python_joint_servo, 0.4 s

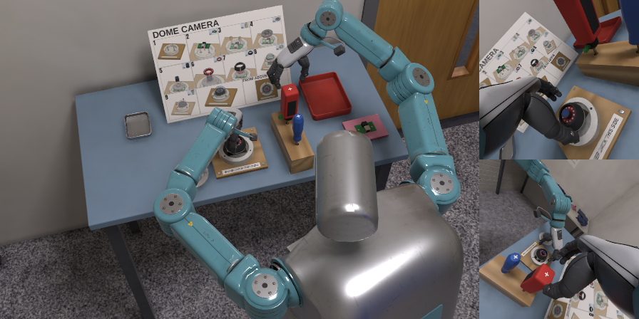R joints 110 33 -66 65 108 -89 -36, 593 -170 259, 0 0 -100, 28 96 0, 56, tips 15 11 124, 23 82 126, 7 82 125. L joints 99 17 -84 77 71 -59 25, 627 -4 85, 1 -1 -100, -78 62 -2, 80, tips 15 1 125, 24 -94 126, 6 -95 126. Torso joints 224. Base. Camera -343 524 1487, 51 -28 -81, -53 -85 -4
right.servo_j([1.917, 0.572, -1.147, 1.135, 1.878, -1.561, -0.624])
right.gripper.move(0.056)
right.move_thumb(0.015, 0.011, 0.124)
right.move_index(0.023, 0.082, 0.126)
right.move_middle(0.007, 0.082, 0.125)
left.servo_j([1.725, 0.299, -1.473, 1.350, 1.244, -1.028, 0.442])
left.gripper.move(0.080)
left.move_thumb(0.015, 0.001, 0.125)
left.move_index(0.024, -0.094, 0.126)
left.move_middle(0.006, -0.095, 0.126)
torso.move(0.224)
base.move(0.000, 0.000, 0.000)

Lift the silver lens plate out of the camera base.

right.move_thumb(0.015, 0.010, 0.124)
left.servo_j([1.675, 0.299, -1.489, 1.346, 1.200, -0.988, 0.448])
left.gripper.move(0.069)
left.move_thumb(0.015, -0.005, 0.125)
left.move_index(0.024, -0.091, 0.126)
left.move_middle(0.006, -0.090, 0.126)
